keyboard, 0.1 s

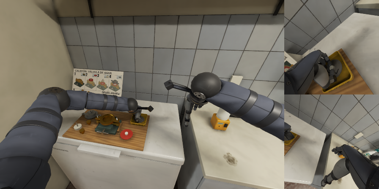R 202 334 379, 0 100 0, 40 0 91, 96, tips 15 -12 123, 21 106 124, 4 106 125, -13 107 122, -28 104 102. L -23 540 568, 1 100 0, -18 0 -98, 5, tips 18 -32 106, 19 -58 108, 6 -44 67, -10 -41 60, -21 -40 54. Base. Camera 555, 0 52 86, 100 0 0

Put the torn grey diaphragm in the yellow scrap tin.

L> x3
